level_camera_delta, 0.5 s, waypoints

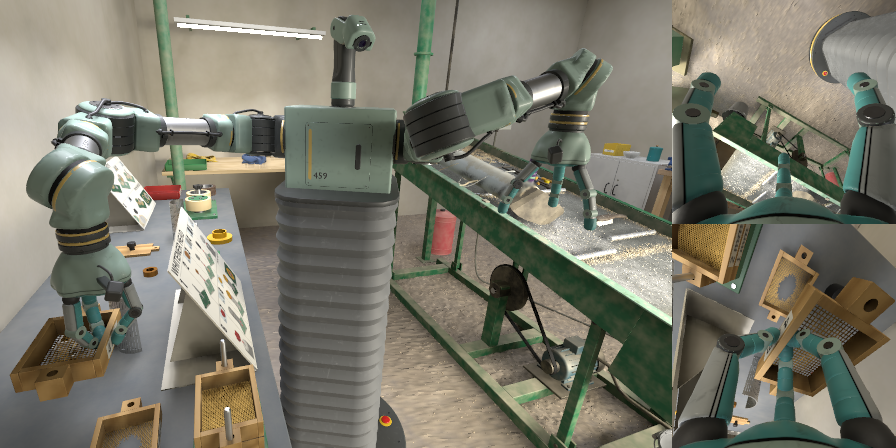R -338 353 461, 0 100 0, -95 0 -32, 3, tips 0 -13 146, 5 5 145, -5 6 144. L 416 191 672, 0 100 0, -99 0 12, 142, tips 0 82 147, 71 -41 147, -71 -41 147. Base. Camera 572, 1 33 94, 100 -3 0

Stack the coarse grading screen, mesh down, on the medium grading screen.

R709499526500501500519t500525484i474483477m525483478 L502500500500500500500 B500500500
